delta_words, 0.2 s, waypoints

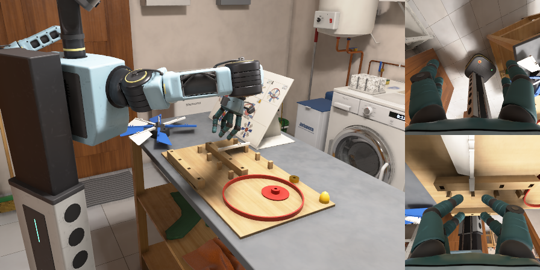R 71 447 1132, -38 90 -22, 46 -3 -89, 30, tips 19 -23 132, 19 23 131, -19 23 131, -19 -23 131. L -553 337 1486, 0 100 0, 100 0 4, 112, tips 19 66 131, 19 -66 131, -19 -66 131, -19 66 131. Base. Camera 553, 0 37 93, 100 0 0

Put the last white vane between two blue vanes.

R left 1 away 1 open 1t500500500i500500500m500500500r500500500 L right 0 tipaway 0 B500500500
